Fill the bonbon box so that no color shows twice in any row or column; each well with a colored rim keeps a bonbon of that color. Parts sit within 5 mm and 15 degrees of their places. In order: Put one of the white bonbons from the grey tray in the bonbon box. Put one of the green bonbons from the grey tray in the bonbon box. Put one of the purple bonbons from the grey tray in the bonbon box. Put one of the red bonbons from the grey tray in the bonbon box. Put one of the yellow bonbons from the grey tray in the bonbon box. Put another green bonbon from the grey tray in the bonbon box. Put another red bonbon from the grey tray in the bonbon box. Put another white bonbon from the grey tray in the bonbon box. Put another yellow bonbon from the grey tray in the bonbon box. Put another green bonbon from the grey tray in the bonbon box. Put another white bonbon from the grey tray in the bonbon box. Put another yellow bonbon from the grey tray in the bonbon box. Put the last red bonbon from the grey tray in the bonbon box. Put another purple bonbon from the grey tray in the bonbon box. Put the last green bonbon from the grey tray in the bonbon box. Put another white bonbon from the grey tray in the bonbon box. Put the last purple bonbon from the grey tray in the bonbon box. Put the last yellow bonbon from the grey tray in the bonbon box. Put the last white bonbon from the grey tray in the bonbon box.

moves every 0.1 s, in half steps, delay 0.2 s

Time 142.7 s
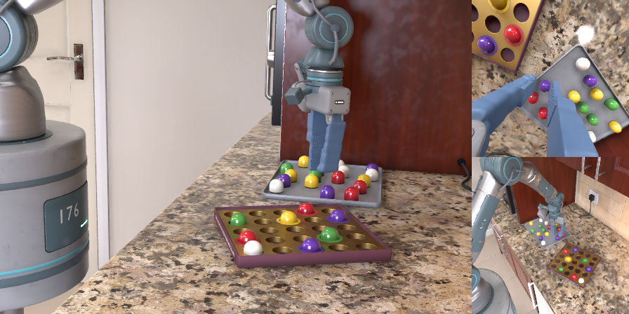C514 R541579548499600500465500594026e472449540

hold
hold
hold
hold
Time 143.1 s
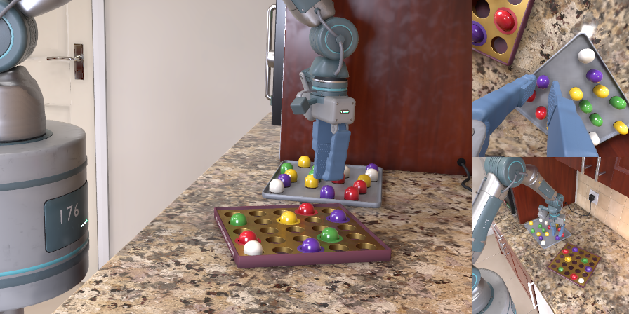C514 R543583550500600500465500594026e475452542

hold
hold
R498496496
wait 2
R496498500
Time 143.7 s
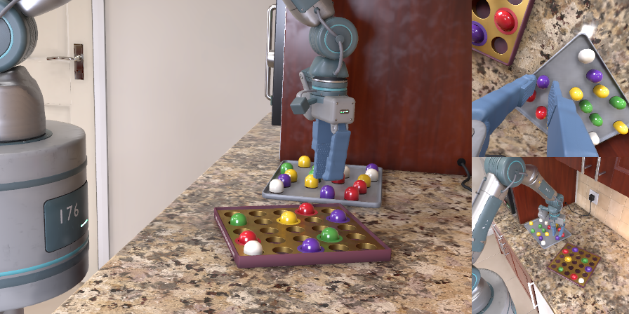C514 R543583550500600500465500594026e475452541

hold
R498504500
R502514500
R504524500
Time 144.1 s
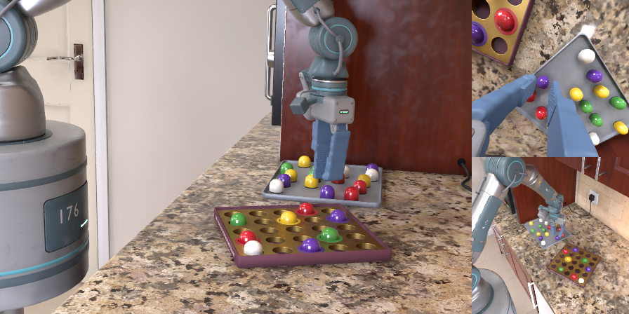C514 R543583550500600500465500594026e475452541

R500526500
R498518498
R496510496
R498504496
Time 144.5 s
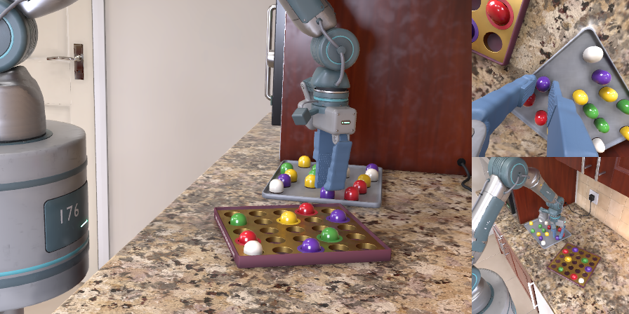C514 R544588550500600500465500594026e477455542

hold
hold
R498496498500500500497
hold
hold
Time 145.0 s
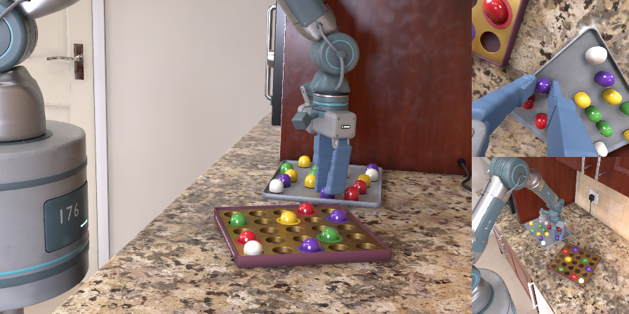C514 R544589550500600500465500594026e478456542

R496498500
hold
hold
hold
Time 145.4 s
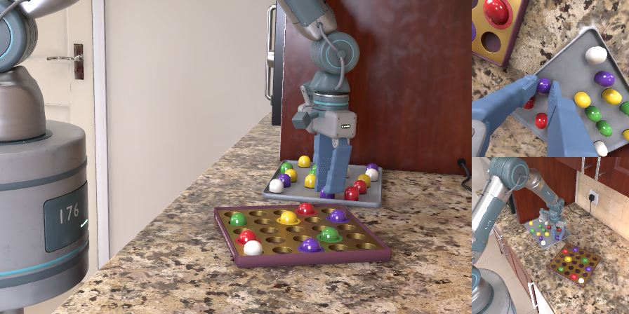C514 R544589549500600500465500594023e478456542

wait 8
R498498498500500500505
hold
hold
hold
R498496500500500498497
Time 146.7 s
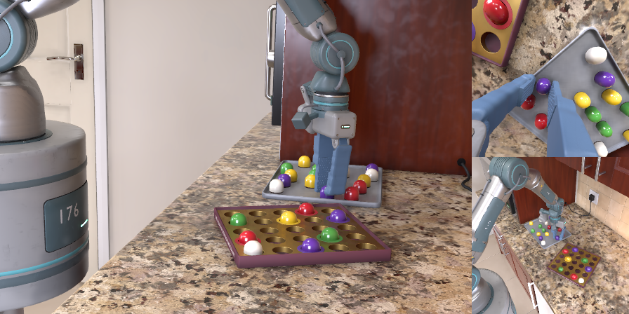C514 R544589549499600500465500594028e478456542

hold
hold
hold
hold
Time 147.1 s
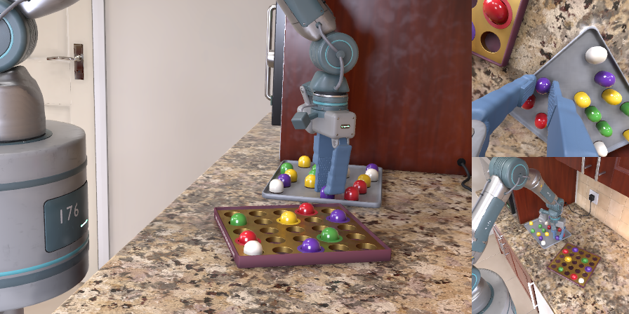C514 R544589550500600500465500594025e478456542

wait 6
R496496498500500500497
hold
R498498498
hold
hold
hold
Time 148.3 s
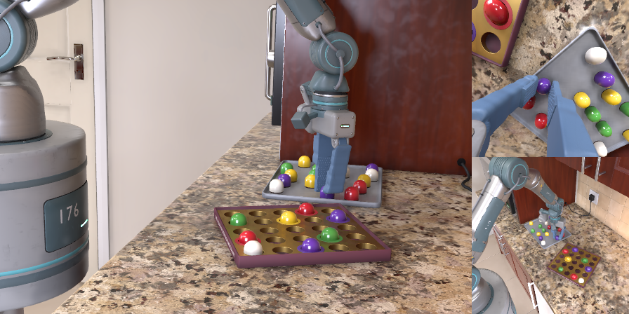C514 R544589549500600500465500594023e478456542

hold
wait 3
R498480500
R496462498
R489444483
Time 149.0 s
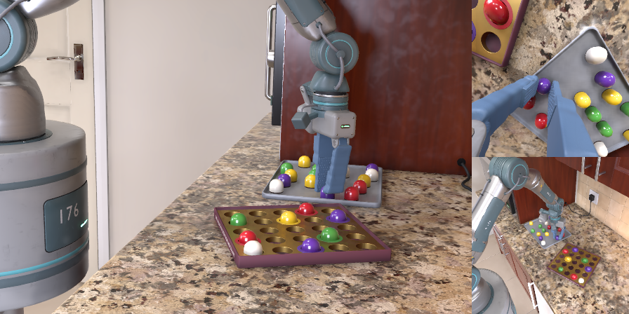C514 R544589549500600500465500594023e478456542

R481440464500498500500
R471452436500496500500
R463472413
R458486400500496500500
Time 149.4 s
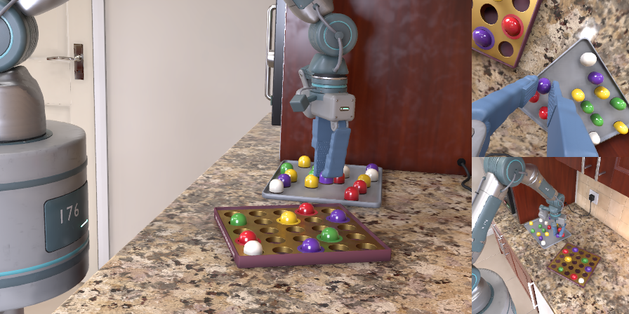C514 R543579546500600500464500593023e473449539

R456492400
R454496400500496502500
R456498400500496502500
R456498400
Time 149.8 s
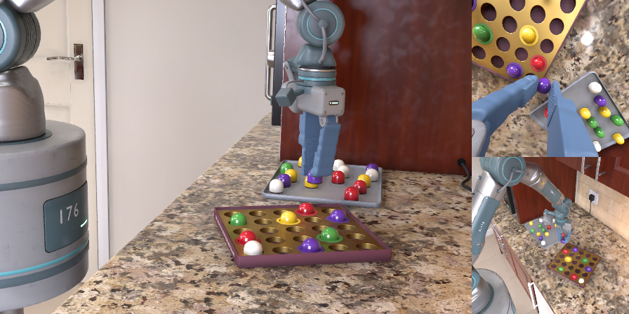C514 R534576527501600500462500592023e467443529

R455498402498496500500
R455500404498496500500
R457504406500496500500
R462512417
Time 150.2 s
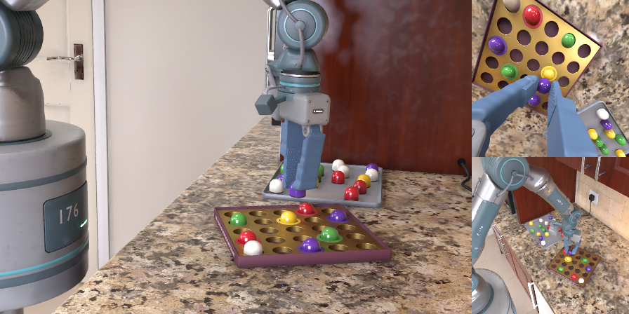C514 R525576505500600501459500591023e462440519

R469520433498498500500
R481524460
R491524483
R496516498
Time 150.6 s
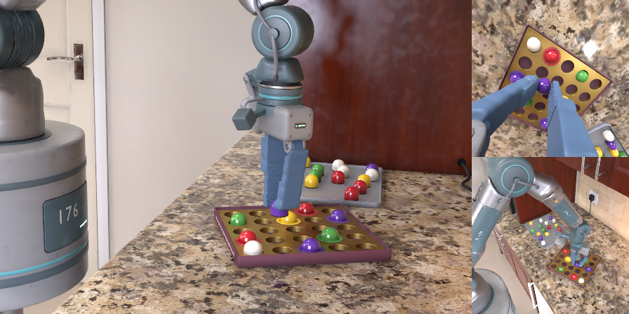C514 R517579488501600501457499590023e460440509

hold
hold
hold
hold
